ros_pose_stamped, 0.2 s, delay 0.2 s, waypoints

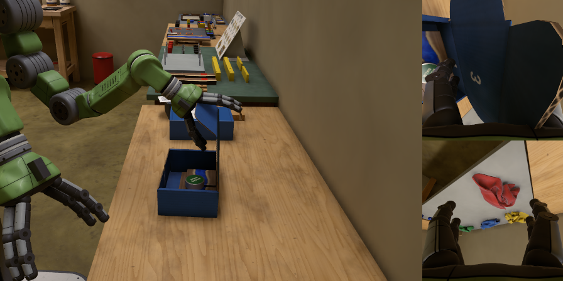R 438 -466 196, 48 -22 -85, 42 91 0, 126, tips 18 -74 147, 18 74 147, -18 74 147, -18 -74 147. L 680 30 202, 80 0 -60, 60 0 80, 126, tips 18 74 147, 18 -74 146, -18 -74 146, -18 74 147. Base. Camera 671 -940 603, -1 91 -42, 100 3 4
right_pose: {position: {x: 0.4377, y: -0.4660, z: 0.1956}, orientation: {x: 0.209, y: 0.938, z: -0.059, w: 0.271}}
right_gripper: {position: 0.1261}
right_thumb: {thumb_x: 0.0184, thumb_y: -0.0738, thumb_z: 0.1467}
right_index: {index_x: 0.0184, index_y: 0.0739, index_z: 0.1468}
right_middle: {middle_x: -0.0184, middle_y: 0.0742, middle_z: 0.1468}
right_ring: {ring_x: -0.0184, ring_y: -0.0742, ring_z: 0.1469}
left_pose: {position: {x: 0.6800, y: 0.0303, z: 0.2021}, orientation: {x: 0.633, y: 0.634, z: 0.315, w: 0.315}}
left_gripper: {position: 0.1261}
left_thumb: {thumb_x: 0.0181, thumb_y: 0.0744, thumb_z: 0.1467}
left_index: {index_x: 0.0184, index_y: -0.0743, index_z: 0.1463}
left_middle: {middle_x: -0.0184, middle_y: -0.0740, middle_z: 0.1463}
left_ring: {ring_x: -0.0184, ring_y: 0.0738, ring_z: 0.1468}
base: {forward: 0.0000, left: 0.0000, turn_left: 0.000}

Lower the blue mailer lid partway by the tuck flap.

right_pose: {position: {x: 0.4420, y: -0.4658, z: 0.1938}, orientation: {x: 0.209, y: 0.938, z: -0.060, w: 0.269}}
right_thumb: {thumb_x: 0.0185, thumb_y: -0.0737, thumb_z: 0.1468}
right_index: {index_x: 0.0184, index_y: 0.0734, index_z: 0.1467}
right_middle: {middle_x: -0.0184, middle_y: 0.0734, middle_z: 0.1468}
right_ring: {ring_x: -0.0184, ring_y: -0.0735, ring_z: 0.1470}
left_pose: {position: {x: 0.6978, y: 0.0303, z: 0.1599}, orientation: {x: 0.582, y: 0.586, z: 0.399, w: 0.399}}
left_gripper: {position: 0.1254}
left_thumb: {thumb_x: 0.0182, thumb_y: 0.0747, thumb_z: 0.1467}
left_index: {index_x: 0.0184, index_y: -0.0736, index_z: 0.1460}
left_middle: {middle_x: -0.0184, middle_y: -0.0738, middle_z: 0.1463}
left_ring: {ring_x: -0.0184, ring_y: 0.0740, ring_z: 0.1461}
base: {forward: 0.0001, left: -0.0002, turn_left: 0.000}
